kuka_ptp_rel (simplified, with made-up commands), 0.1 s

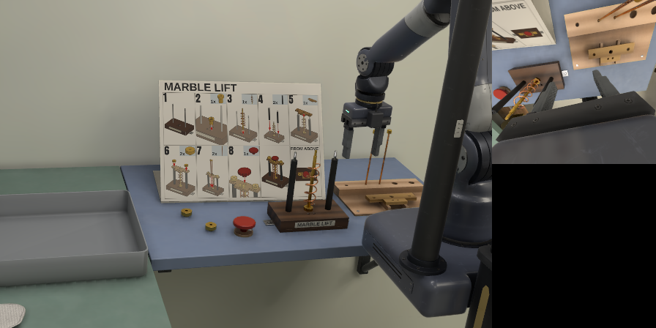R joints -14 23 110 0 47 6, 389 82 159, 0 0 -100, 13 -99 0, 72. Torso joints 531. Base. Camera -1137 889 805, 87 -30 -38, -29 -95 9

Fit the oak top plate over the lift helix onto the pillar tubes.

PTP_REL {A1 3.91, A2 1.41, A3 1.04, A4 0.63, A5 -2.19, A6 -3.49}
